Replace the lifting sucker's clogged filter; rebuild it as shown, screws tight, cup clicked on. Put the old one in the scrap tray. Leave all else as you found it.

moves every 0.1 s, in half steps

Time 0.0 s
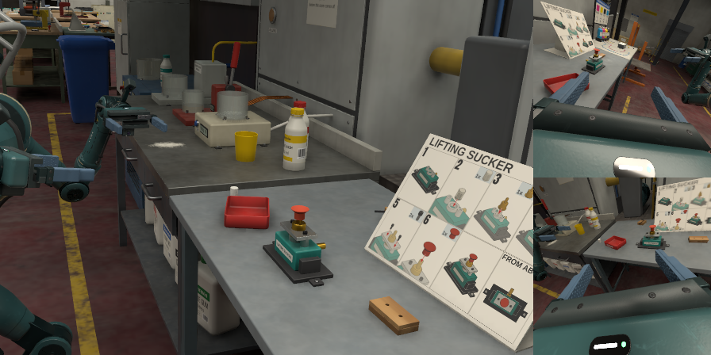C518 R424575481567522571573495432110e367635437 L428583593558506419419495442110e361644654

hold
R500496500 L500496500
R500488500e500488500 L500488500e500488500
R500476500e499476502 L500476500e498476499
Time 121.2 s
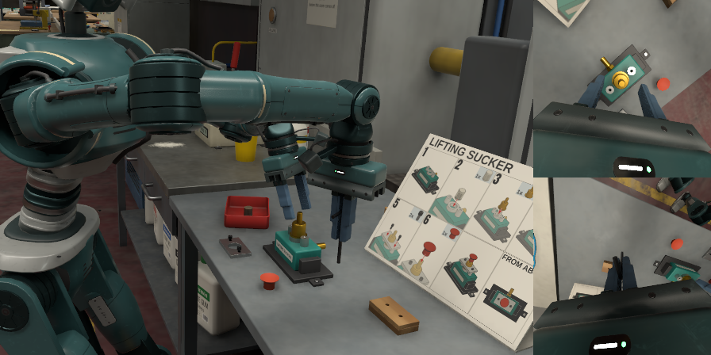C518 R536592457500600500418500557005e475528412 L523605523529594482446501416064e488578601

L433478524507534507500
L407518536509550508500
L399546541508556510500
L400556539508556510500
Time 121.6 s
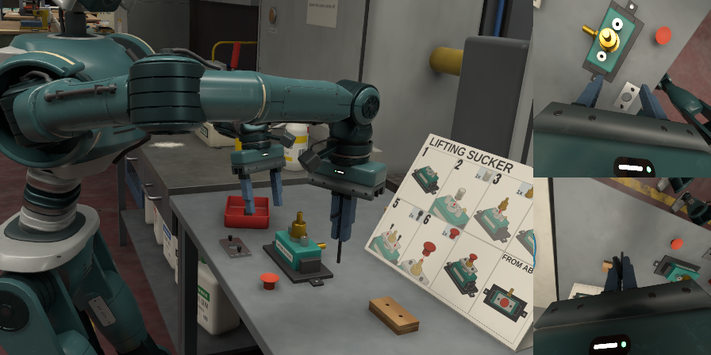C518 R536592457500600500418500557005e475528412 L503610531517597480419502441064e483578611

L408558535508552510500
L428554528507542507500
L462550516504522505500
L487538506501506503500
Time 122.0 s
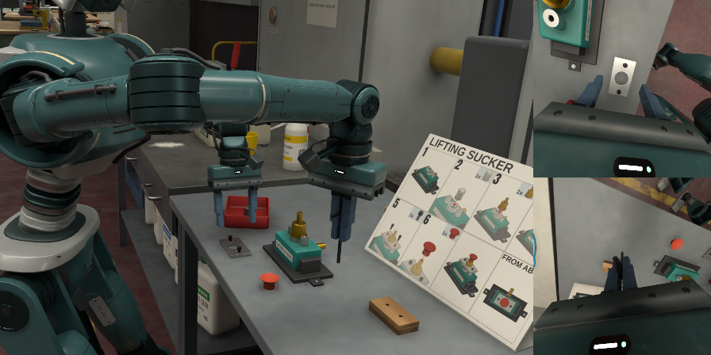C518 R536592457500600500418500557005e475528412 L491621536508598481407500463064e476582619

L497520501
L500504500500500500500
hold
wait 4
L502516501
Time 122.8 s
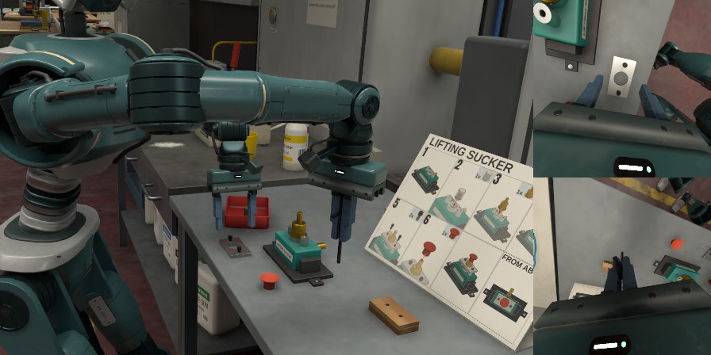C518 R536592457500600500418500557005e475528412 L490622536508598481407500463064e475582619

L502532501
L499544502
L499548502
L502540501
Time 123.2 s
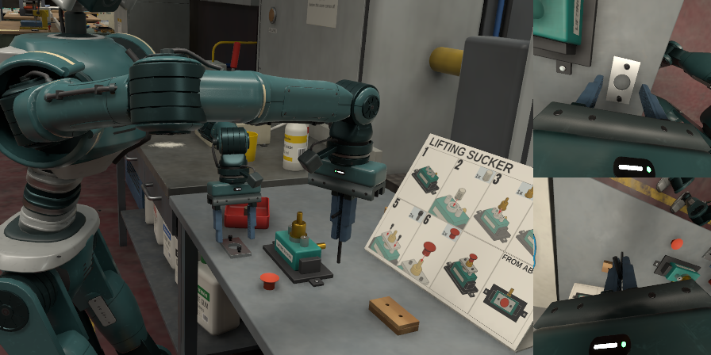C518 R536592457500600500418500557005e475528412 L491631536507598481407500463064e472585620

L500528500
hold
L500502500
L500500500498500499500
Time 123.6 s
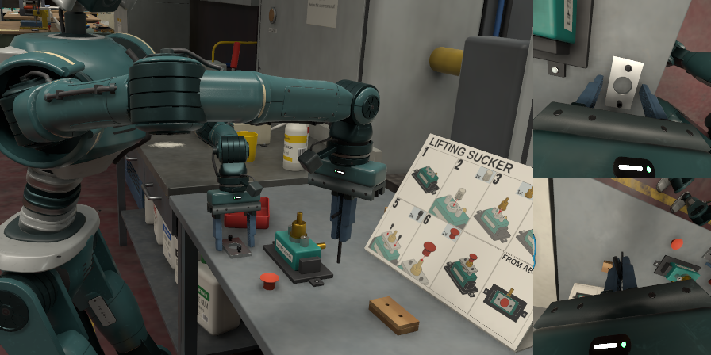C518 R536592457500600500418500557005e475528412 L491635536508598481407500463064e471587620

L500500500498500499460
L500500500500500500460
L500500500500500500460
L500500500500500500460
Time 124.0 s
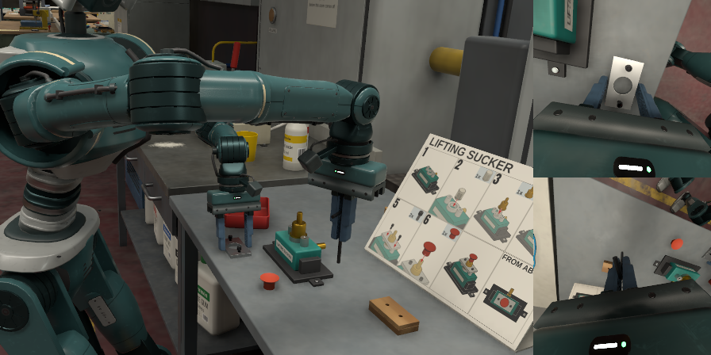C518 R536592457500600500418500557005e475528412 L491635536508598481407500464048e471587620

L500500500500500500460
L500500500500500500490
L500500500500500500490
L500500500500500500490
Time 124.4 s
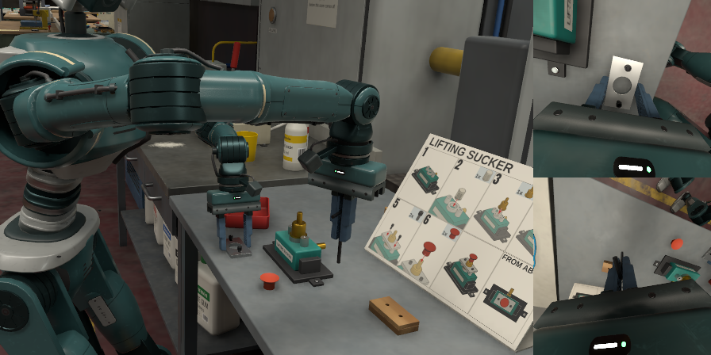C518 R536592457500600500418500557005e475528412 L491635536508598481407500464047e471587620

hold
hold
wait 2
L500480500
L503456499
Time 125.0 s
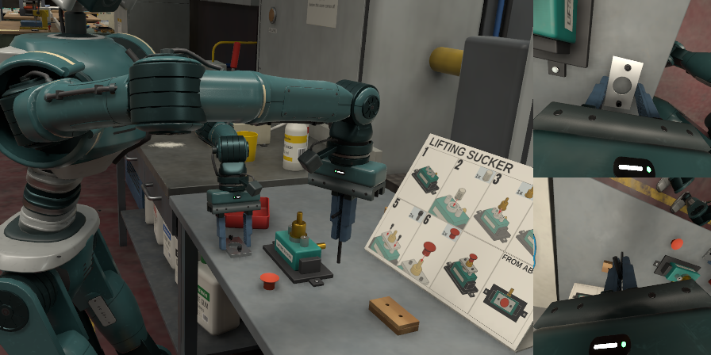C518 R536592457500600500418500557005e475528412 L491633536508598481407500464047e471586620

L509434496
L521424489
L546420479
L569418472
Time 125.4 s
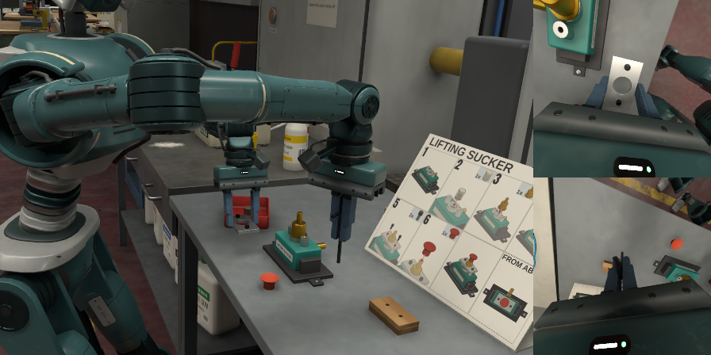C518 R536592457500600500418500557005e475528412 L496617534508598481407501463047e478581617

L581420468
L584424467
L588434465497500501500
L588456465
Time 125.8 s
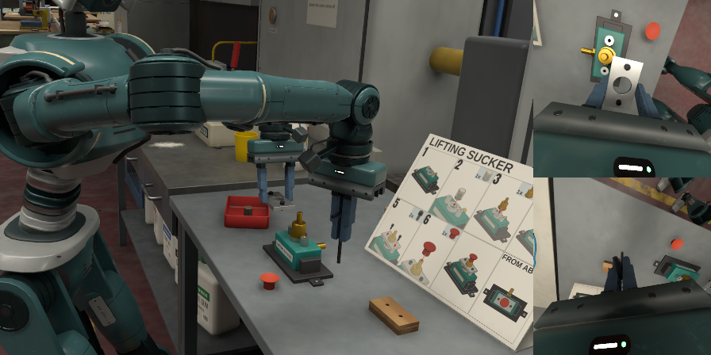C518 R536592457500600500418500557005e475528412 L514601526507598481407500464047e489572606

L568498474
L542538486
L518550494
L504542498
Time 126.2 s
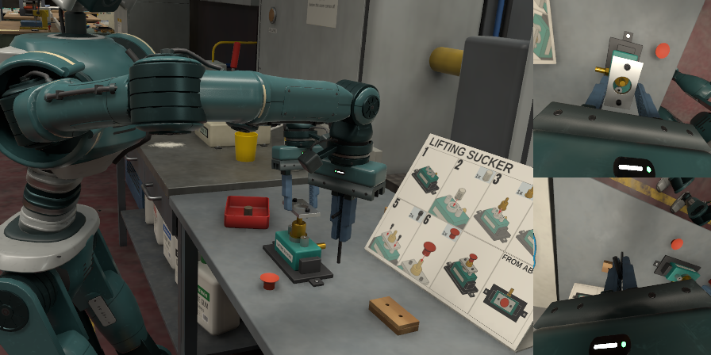C518 R536592457500600500418500557005e475528412 L525606522507598480407500464047e491572600

L500522500
hold
hold
hold
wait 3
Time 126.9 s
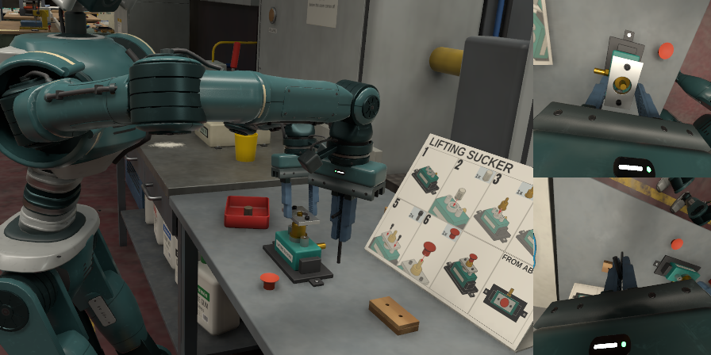C518 R536592457500600500418500557005e475528412 L525608522508598480407500463047e490573600

L497508501
L497518501
L497520501
L500518500
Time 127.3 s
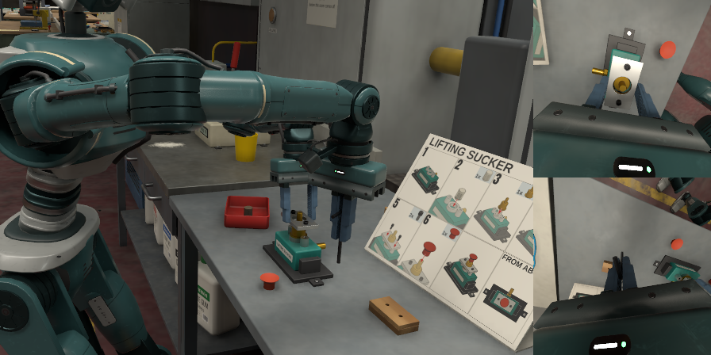C518 R536592457500600500418500557005e475528412 L524611522507598480407500464047e490575601

L500518500
L500520500
L500518500
L500516500
